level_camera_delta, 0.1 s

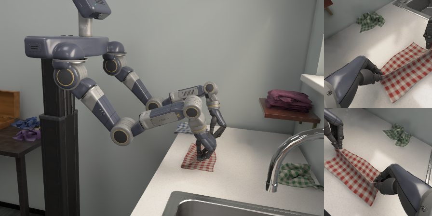R 173 469 1077, -29 89 35, 95 31 -3, 0, tips 16 48 123, 22 55 127, 3 48 125, -12 47 122, -28 49 109. L 254 472 1283, -43 89 -16, -84 -32 44, 0, tips 16 -45 125, 23 -54 127, 3 -45 125, -12 -42 120, -28 -49 109. Base. Camera 1442, 1 25 97, 100 -5 0

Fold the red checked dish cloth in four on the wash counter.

R502514499502500508500t505533479i497472487m502489493r500501500l500500500 L509513498502500508500t504459477i495528486m502508495l500499500
